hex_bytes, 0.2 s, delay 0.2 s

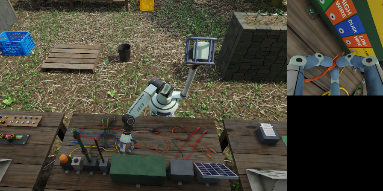R -139 1310 625, -11 76 -64, -91 -33 -24, 10, tips 0 -14 132, 11 6 132, -12 6 132. Base. Camera 1359, 0 74 67, 100 0 0

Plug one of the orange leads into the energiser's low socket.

80480282E80C8077F8FFF800800800800800800800800800800800800
